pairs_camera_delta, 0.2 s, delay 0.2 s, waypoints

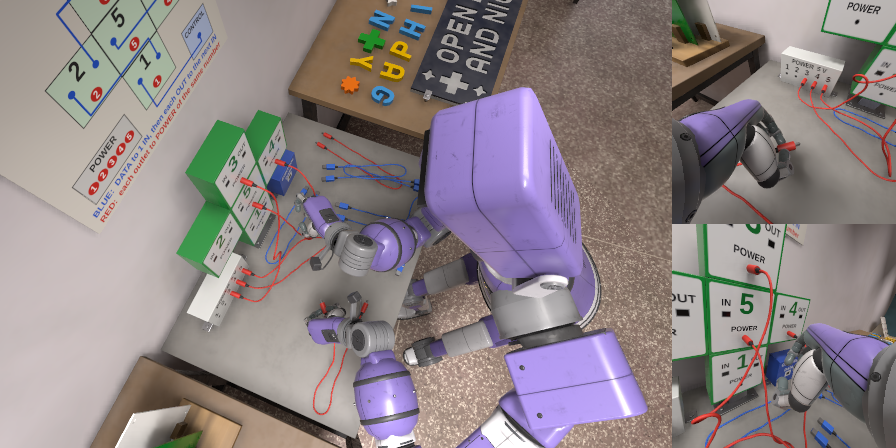R -90 -16 982, -51 10 85, -22 -97 -2, 12, tips 17 28 106, 18 66 108, 6 44 74, -10 40 66. L -29 212 1003, 0 -23 97, 91 -40 -9, 2, tips 18 -34 106, 19 -56 108, 7 -45 63, -10 -43 56. Base. Camera 1094, -1 -36 -93

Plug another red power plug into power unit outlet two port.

R: position x=-6 y=+8 z=+5 rotation rx=-7.0 ry=+1.6 rz=+0.4 grip=+1 thumb thumb_x=+0 thumb_y=+0 thumb_z=+0 index index_x=-1 index_y=+1 index_z=+0 middle middle_x=-1 middle_y=+0 middle_z=+0 ring ring_x=+0 ring_y=+0 ring_z=-1 | L: position x=-70 y=+34 z=-23 rotation rx=+4.8 ry=-5.8 rz=-38.7 grip=-2 thumb thumb_x=+1 thumb_y=-9 thumb_z=-4 index index_x=+2 index_y=+9 index_z=-5 middle middle_x=+0 middle_y=+0 middle_z=+0 ring ring_x=+0 ring_y=+1 ring_z=+1 | base forward=+0 left=+0 turn_left=+0.0
